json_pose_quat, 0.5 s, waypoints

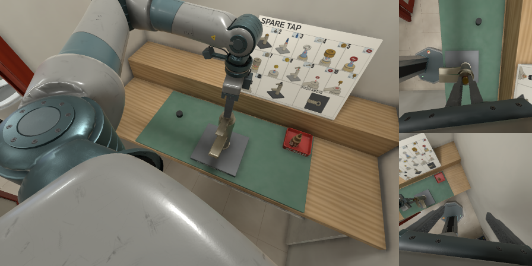R 462 -181 776, 4 -14 -99, -22 -97 12, 128. L 471 271 239, 0 0 -100, 89 46 0, 18. Base. Head 44 56. Camera 105 52 719, 40 39 -83, 70 -72 0
{"right": {"position": [0.462, -0.181, 0.776], "rotation": [0.066, 0.991, -0.111, 0.027], "gripper": 0.128}, "left": {"position": [0.471, 0.271, 0.239], "rotation": [0.001, -0.521, -0.854, -0.002], "gripper": 0.018}, "base": [0.000, 0.000, 0.000], "head": [0.771, 0.972]}

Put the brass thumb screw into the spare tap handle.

{"right": {"position": [0.463, -0.182, 0.776], "rotation": [0.065, 0.991, -0.111, 0.027]}, "left": {"position": [0.473, 0.269, 0.238], "rotation": [0.000, -0.928, -0.374, 0.002], "gripper": 0.000}, "head": [0.769, 0.971]}
